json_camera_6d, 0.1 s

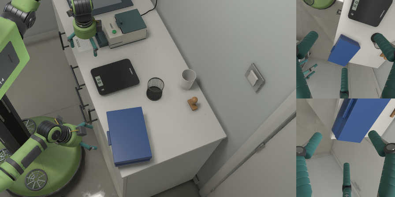R -240 164 1324, 42 23 88, 22 -96 14, 89. L -244 -212 1329, -8 47 88, 37 -80 46, 102. Camera 1480, 8 -47 -88
{"right": {"position": [-0.240, 0.164, 1.324], "rotation": [-0.879, -0.138, 0.456, 0.224, -0.964, 0.141], "gripper": 0.089}, "left": {"position": [-0.244, -0.212, 1.329], "rotation": [-0.925, -0.363, 0.113, 0.373, -0.804, 0.464], "gripper": 0.102}}

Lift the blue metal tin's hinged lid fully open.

{"right": {"position": [-0.239, 0.168, 1.366], "rotation": [-0.803, -0.075, 0.591, 0.117, -0.993, 0.033], "gripper": 0.083}, "left": {"position": [-0.244, -0.212, 1.330], "rotation": [-0.925, -0.363, 0.114, 0.373, -0.804, 0.464], "gripper": 0.102}}
